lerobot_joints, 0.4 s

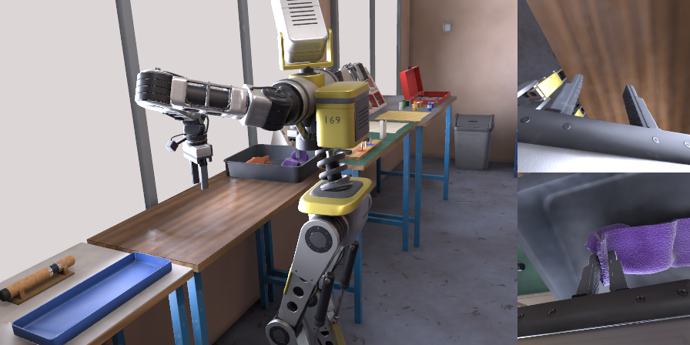R joints 76 92 -102 92 -93 64 2, 318 -545 56, 0 -3 -100, 2 100 -3, 13. L joints 116 48 -126 130 -87 67 -47, 329 180 161, 1 0 -100, 84 -55 1, 60. Torso joints 444. Base. Camera -530 1356 614, 46 -84 -29, -88 -47 -7
{"right_j1.pos": 75.6, "right_j2.pos": 91.8, "right_j3.pos": -101.7, "right_j4.pos": 92.1, "right_j5.pos": -92.6, "right_j6.pos": 63.8, "right_j7.pos": 2.5, "right_grip.pos": 12, "left_j1.pos": 116.0, "left_j2.pos": 48.4, "left_j3.pos": -125.6, "left_j4.pos": 130.4, "left_j5.pos": -86.9, "left_j6.pos": 67.3, "left_j7.pos": -47.2, "left_grip.pos": 54, "t1.pos": 444.3, "forward.pos": 0.0, "left.pos": 0.0, "turn_left.pos": 0.0}

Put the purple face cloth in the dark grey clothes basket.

{"right_j1.pos": 72.1, "right_j2.pos": 88.3, "right_j3.pos": -103.9, "right_j4.pos": 83.1, "right_j5.pos": -91.1, "right_j6.pos": 58.2, "right_j7.pos": -2.5, "right_grip.pos": 28, "left_j1.pos": 116.0, "left_j2.pos": 48.3, "left_j3.pos": -125.6, "left_j4.pos": 130.3, "left_j5.pos": -86.9, "left_j6.pos": 67.3, "left_j7.pos": -47.2, "left_grip.pos": 54, "t1.pos": 444.3, "forward.pos": 0.0, "left.pos": 0.0, "turn_left.pos": 0.0}
